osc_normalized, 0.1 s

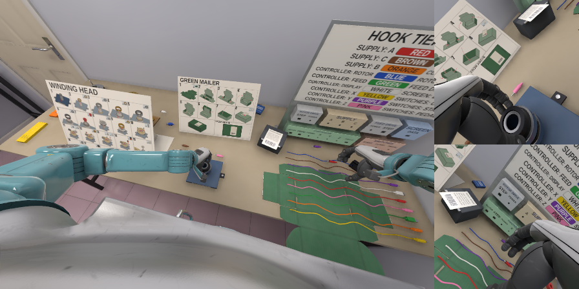R 419 -352 222, 0 0 -100, 100 0 0, 57, tips 15 11 124, 24 83 125, 6 83 125. L 383 149 79, -1 0 -100, -98 19 1, 46, tips 15 -18 124, 24 -78 126, 7 -79 125. Base. Head 14 55. Camera 105 18 667, 56 14 -82, 24 -97 0

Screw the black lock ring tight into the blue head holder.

[0.000, 0.000, 0.000, 0.000, 0.000, 0.000, -0.20, 0.000, 0.000, 0.000, 0.000, 0.000, 0.000, 0.000, 0.000, 0.000, 0.002, -0.004, -0.001, -0.001, -0.001, 0.199, 0.09, -0.001, 0.014, 0.000, 0.000, 0.000, 0.000, 0.000, 0.000, 0.000, 0.000, 0.000, 0.000, 0.000, 0.000]
